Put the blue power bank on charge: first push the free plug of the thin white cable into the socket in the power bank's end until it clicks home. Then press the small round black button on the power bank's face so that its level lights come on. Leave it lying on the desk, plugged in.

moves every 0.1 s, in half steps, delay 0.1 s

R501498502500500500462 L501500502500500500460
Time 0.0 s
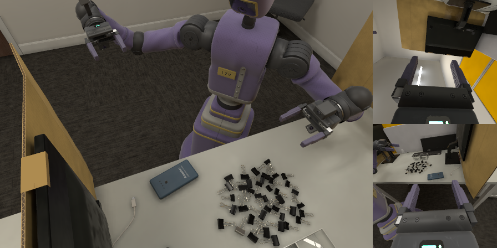C553 R453600385551517416414502449068e460632447 L567609329411519459542503409068e635641378

R505506489 L498502501496502498460
R505518469 L494506499488502494460
R506532444502500499500 L488514497477504489467
R508544422504502499500 L479520495468508484500
R512554409507504500500 L472526493459510478500
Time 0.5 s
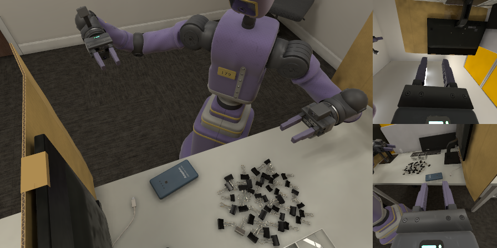C553 R454606375551518416414504448030e460633445 L564611329411520459539489409027e634641377

R518560403508504501500 L467532492450512472500
R522562402512506503500 L461534491445516469500
R523562403519508506500e491498444 L458532494445518466500
R527560405524508509500e494500428 L458530496444518464500
R531558403529510513500e499496414 L458528496444518464500
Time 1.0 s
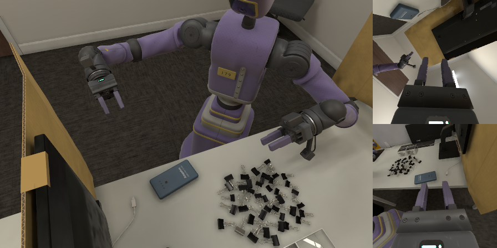C553 R459623348547530417412508453030e458632435 L553620326412526460516438423027e634639373

R533556399537514517500e505490399 L456526498446520463500
R533550399544516522500e516480384 L456522500447522462500
R529540404549518526500 L457518502448524459500
R528530413551520529500 L458514504449526458500
R521520427546518528500 L456512505452528458500
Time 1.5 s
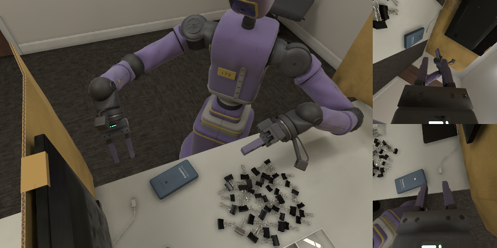C553 R467637320528568432406507468030e461628407 L540627325416538462475410465027e629634362

R514510445538514524500 L455510506453528460500
R510504463529512519500 L454508509455530459500
R506500478518508514500 L455508510456534458500
R504498492509504508500 L457506509459536458500
R503498500 L456506508462538458500
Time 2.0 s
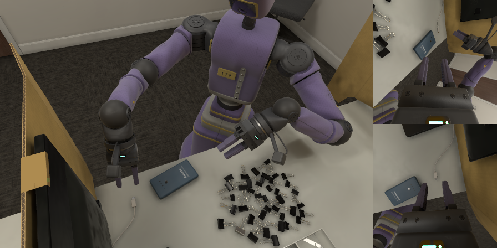C553 R470640307508588453402497478030e475614384 L528630326424555466438423517027e614632349

L456506508462540458500
L459504508464542457500
L460506507468544459500
L460508507470546460500
L462508506473546460500
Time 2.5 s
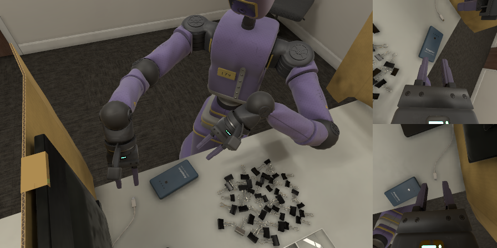C553 R470640307507588453402496478030e476613383 L516633327437573473432465564027e597624341

L465508506477544462500
L471506504482538469500
L478506504485532476500
L485504503491524484500
L491502502495514489500
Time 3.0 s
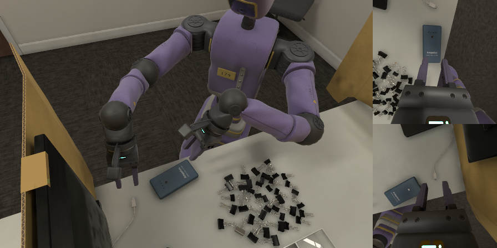C553 R470640307507588453402496478030e476613383 L507635328452585479455497589027e582616339

L497500502496506495500
L501498502499502498500
hold
hold
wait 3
R504498509 L504498505
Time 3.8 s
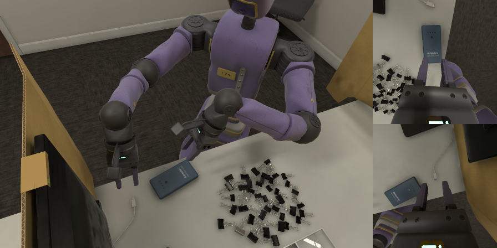C553 R470640307507588453402496478030e476613383 L506635328455587479459500591027e579615339

R505496511
hold
hold
hold
R505506504 L503506500
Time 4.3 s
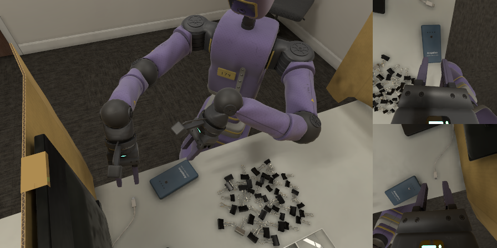C553 R470639308507588453402496479030e475614384 L506635328455587479459500591027e580615339

R504522502502500499500e502512493 L503520500e502512496
R502538503e495528494 L501536502e503524490
R501546504e490540497 L501546502e502532489
R502548503e489542498 L502548503e503534490
R504542505e490542497 L502544503e501536492
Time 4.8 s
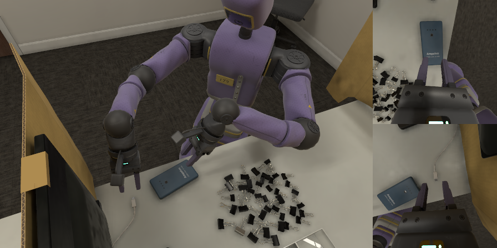C553 R470649308507589454402497478030e473620384 L506645328455587479459500591027e581619337

R504530505e492536496 L502530503e498532491
R502514506e494522495 L502514503e497520492
R504498505498500501500 Le498506497
hold
L502498503
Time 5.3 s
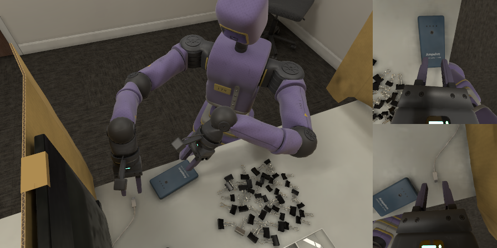C553 R470654308507588453402496479030e469627385 L506650328455587479459500591027e581625335

hold
R502500503500500500495
R503510498500502497500 L503510500
R505524489502506496500 L503528500
R507532485502506496500 L502536499
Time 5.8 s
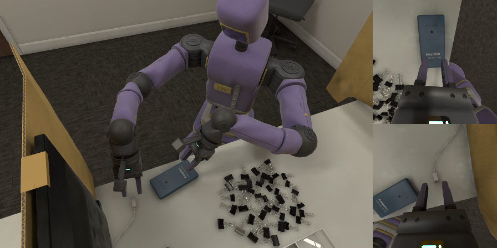C553 R470656307507588454402498480025e470627385 L506652328455587479459500591027e581626335

R507532485499506496500 L502536499
R505528486 L503530500
R504524492500502500500 L504524502
R503514498 L504516502
R504504502
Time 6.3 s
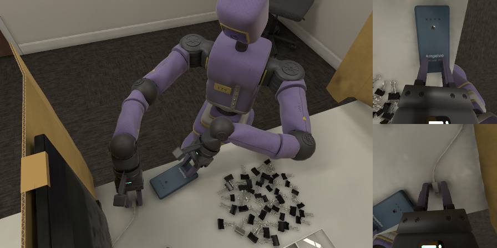C553 R471664303508588454401500484025e474630381 L506660327454586479459500591027e583630336

hold
R502502503500500500475
hold
hold
hold
hold
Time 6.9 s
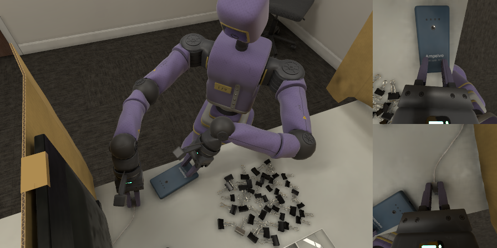C553 R471664303508588454401500484011e475630380 L506660328454586479459500591027e583631336

hold
R506488505502502499500 L500512500
R512476509502508499500 L500514500
R516476515504520499500 L500516500
R518488521507534500500 L500518500
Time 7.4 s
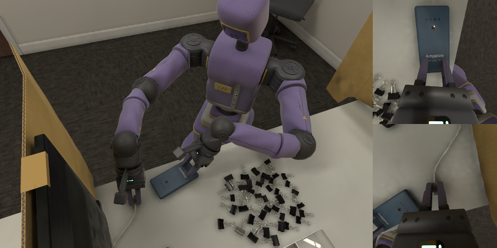C553 R472661304506589454401501489011e474629380 L506660328454586479459500591027e583631336

R517496520507546500500
R500500500500498500500 L501500502500500500500
hold
R498496501
hold
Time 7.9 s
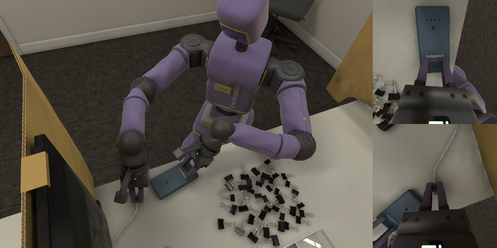C553 R474661304502590456400501498011e473629381 L506660327454586479459500591027e583631335

hold
hold
R505500506500508500500 L501504502
R507500510503518500500 L501506502
R508500511504530499500 L498510501
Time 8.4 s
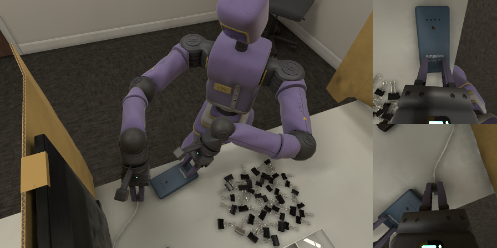C553 R474660305500590456400501503011e473629382 L506660327453586479459500591027e583631335

R510498510504538499500 L498512501
R510500510504548499500 L498514501
R507502510504558499500
R504502505501562502500 L498516501
R504504502500562503500
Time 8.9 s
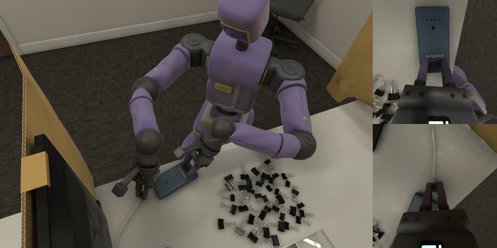C553 R476661307482591464411500545011e475628380 L506660327453586479459500591027e583631336

R502504503498558504500
R502506503496550505500
R502506503494538505500
R504504505495528504500
R509504508498516501500
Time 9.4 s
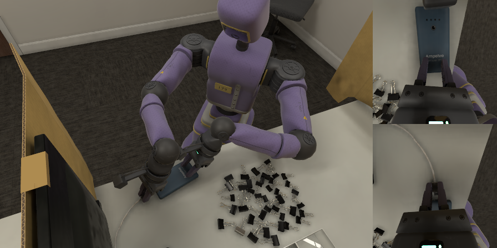C553 R477662308464589473441500581011e482628375 L506660327453586479459500591027e583631336

R514502512
R508502511
R502500506500500500500
hold
hold
hold
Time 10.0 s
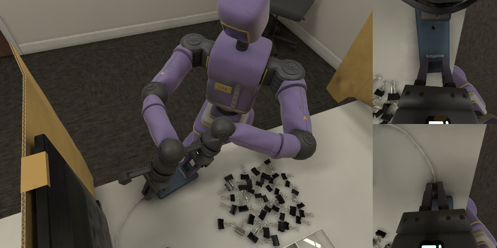C553 R479663309462589475445500583011e482628375 L506660327453586479459500591027e583631336

hold
R498500501
R497500500
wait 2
R499498506
R502498509
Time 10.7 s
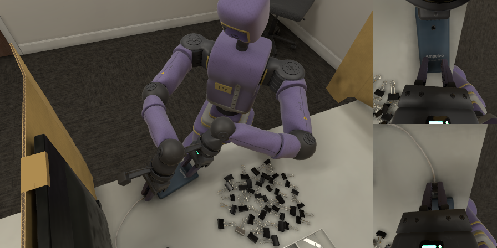C553 R478663309462589475445500583011e483628375 L506660327453586479459500591027e583631336

R504498509
R505498506
hold
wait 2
R501500504
hold
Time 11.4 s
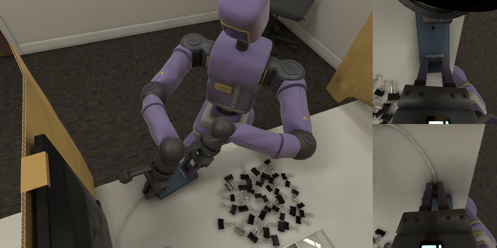C553 R479663310462589475445500583011e482629375 L506660327453586479459500591027e583631336

hold
hold
R501500502
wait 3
R502500503
R504500505
R505500506
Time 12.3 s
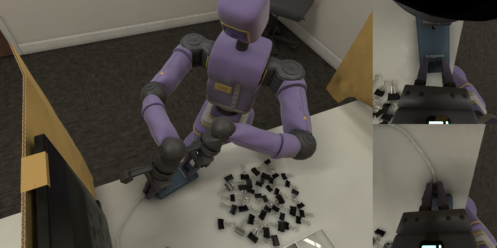C553 R479663310462589475445500583011e482629375 L506660327453586479459500591027e583631336

R508500507
R509500508
R509500508
R509500508
hold
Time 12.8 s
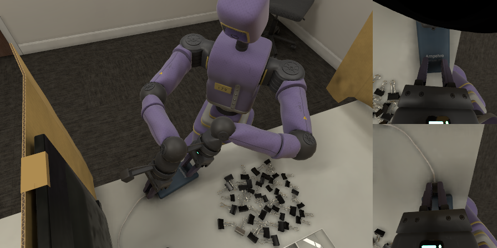C553 R480663310461588474445500584011e481629376 L507660328453586479459500591027e583631335

hold
R504500505
R501498504
R500498503
hold
R501498504
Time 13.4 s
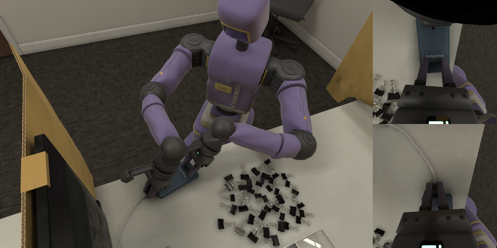C553 R480663310462589475445500583011e481629376 L507660328453586479459500591027e583631336

R502498506
hold
hold
R500500503
R498500501
R496500501
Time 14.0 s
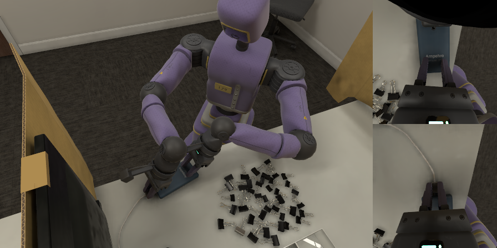C553 R480663310462589474445500583011e481629376 L507660328453586479459500591027e583631336

hold
hold
hold
hold
R501498504
hold
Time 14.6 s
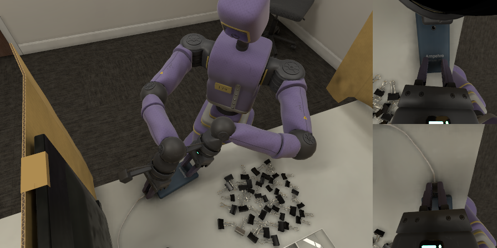C553 R479663310462589475445500583011e481629375 L506660328453586479459500591027e583631336

R502500503
R504500505
R504500505
hold
hold
R505500506
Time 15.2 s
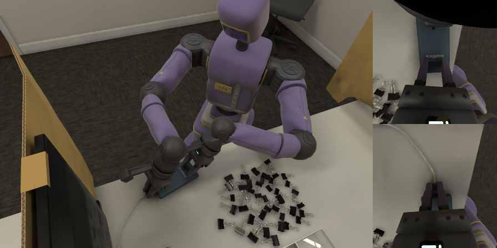C553 R479663311462589474445500583011e481629376 L506660328453586479459500591027e583631336

R508500507
R510500507
R512500509
hold
hold
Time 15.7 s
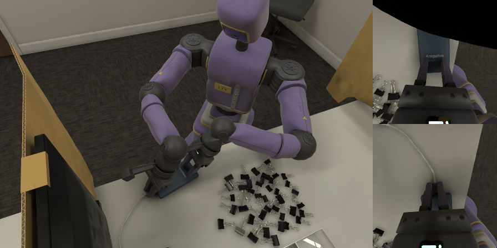C553 R480663311461588474445500584011e480629376 L506660328453586479459500591027e583631336

hold
R510500507
R514500509
R517500510
R514500509
R513500508
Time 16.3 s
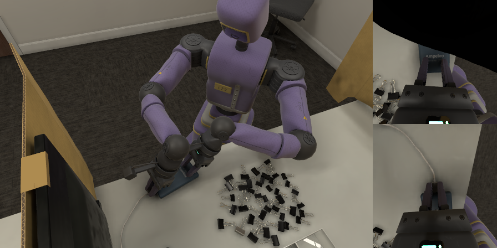C553 R481663312461588474445500584011e480629376 L507660328454586479459500591027e583631336

hold
hold
R505500504
R501500502
R498500501
hold
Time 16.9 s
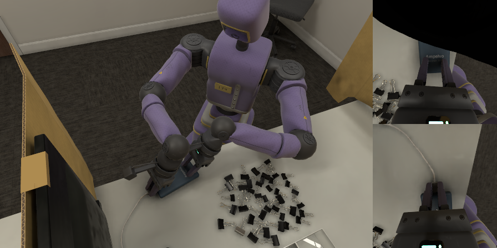C553 R481663312461589475445500584011e480629376 L507660328453586479459500591027e583631336

hold
R501500502
R501500502500500500519
L497512500
R500496503 L498510501
R498480507
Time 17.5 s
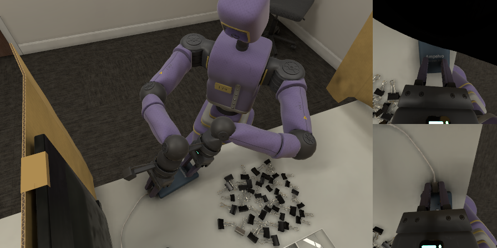C553 R481663312462589475445500583024e481629376 L506660328453586479459500591027e583631336

R495464514499498498539 L498506501
R487454527499492496500 L498494501
R478450541501484492500 L493478498500500500474
R471452556501476487500 L472474486
R469456565499472486500 L452482476
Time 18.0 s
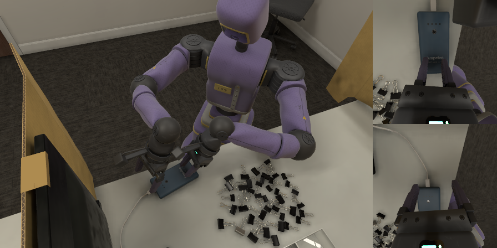C553 R477652318468590472438503578068e474626380 L505657326453586479459500591027e582629335

R469462563499472486500 L442492468
R471468556501474487500 L445498469
R480476540502482489500 L463506477
R487484527502488493500 L485510489
R496492515500494497500 L498508497
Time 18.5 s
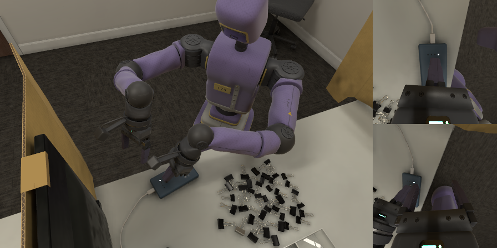C553 R469644332486593466423511563068e461624395 L492657319454586479459500591000e569627338

hold
hold
hold
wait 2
R504500502
hold
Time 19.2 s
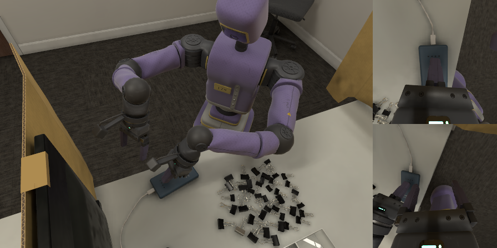C553 R469643333487593466422512562068e460624397 L491658318454586479459500591000e568627338

hold
hold
L503506500
L503512500
L504514502
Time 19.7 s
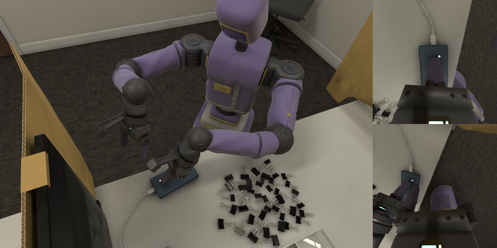C553 R469643333487593466422512562068e460624397 L491659318453586479459500591000e568628338

L504512502
L503508500
hold
hold
L507486502
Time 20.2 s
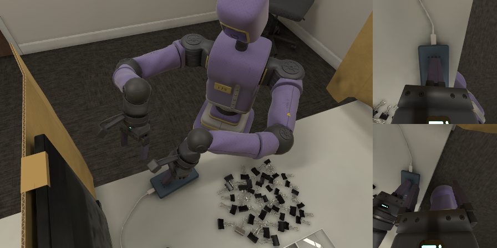C553 R469643333487593466422512562068e460624397 L491660318453586479459500591000e568629338

L514464505500500497540
L528448511500500500540
L546446516500500500540
L561452519500500500540
L573456521500500500540
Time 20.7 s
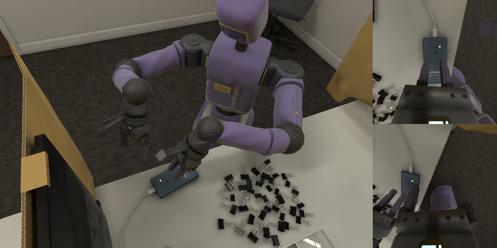C553 R469643333487593466422512562068e460624397 L498649320454586479459500591028e573624337

L570460521500500500533
L563466518
L548476514
L533482511
L518490507
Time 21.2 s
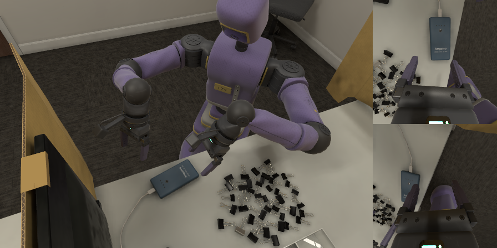C553 R469643333487593466422512562068e460624397 L514640325453586479459500591068e588621335

hold
hold
hold
hold
hold
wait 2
